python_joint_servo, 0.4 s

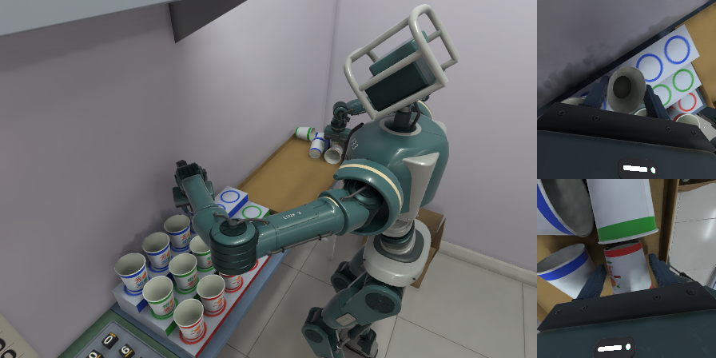R joints 110 91 -131 112 -99 71 106, 331 -450 890, 0 -1 -100, -99 -13 0, 74. L joints 104 64 -109 101 -80 56 -10, 522 274 1021, 32 -32 -89, -70 -72 1, 59. Torso joints 435. Base. Camera -64 815 1703, 41 -69 -60, -86 -51 -1
right.servo_j([1.924, 1.586, -2.295, 1.958, -1.731, 1.236, 1.847])
right.gripper.move(0.074)
left.servo_j([1.821, 1.111, -1.903, 1.756, -1.389, 0.979, -0.182])
left.gripper.move(0.059)
torso.move(0.435)
base.move(0.000, 0.000, 0.000)

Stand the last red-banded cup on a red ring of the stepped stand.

right.servo_j([1.910, 1.578, -2.303, 1.951, -1.735, 1.211, 1.851])
right.gripper.move(0.050)
left.servo_j([1.812, 1.110, -1.905, 1.756, -1.395, 0.968, -0.183])
left.gripper.move(0.082)
